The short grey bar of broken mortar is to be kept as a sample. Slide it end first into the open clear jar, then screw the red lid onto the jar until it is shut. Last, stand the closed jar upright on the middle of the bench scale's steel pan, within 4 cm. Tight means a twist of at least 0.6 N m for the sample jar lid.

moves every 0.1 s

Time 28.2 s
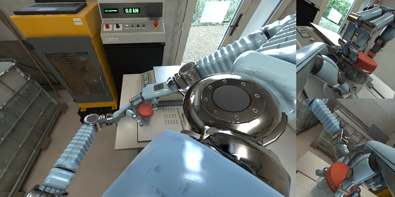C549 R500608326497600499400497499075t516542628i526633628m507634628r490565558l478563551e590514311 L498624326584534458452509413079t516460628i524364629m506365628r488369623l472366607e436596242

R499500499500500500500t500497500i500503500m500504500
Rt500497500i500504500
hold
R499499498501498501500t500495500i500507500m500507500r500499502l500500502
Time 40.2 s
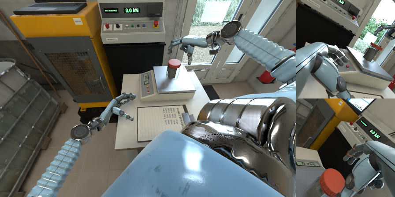C549 R548579394491599513425485565108t516524627i525655628m507655627r491563569l479561561e605548297 L481616335594534501498509400108t516477626i525346627m507345628r489345623l473347605e425600223

R521464482t500498499r499500503l501500502e505507486
R518472485e502510491
R512481489l501499501e500509496
R506489494r500500501e499507499
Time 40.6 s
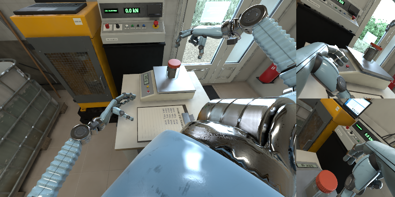C549 R555568388491599513425485565108t516524626i525655628m507655627r490563571l479561563e606552293 L481616335594534501498509400108t516477626i525346627m507345628r489345623l473347605e425600223

hold
hold
hold
hold
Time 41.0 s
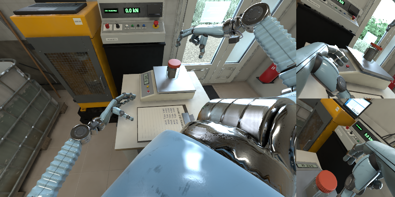C549 R555568388491599512425485565108t516524626i525655628m507655627r490563572l479561563e606552293 L481616335594535501498509400108t516477626i525346627m507345628r489345623l473347605e425600223

hold
hold
hold
hold
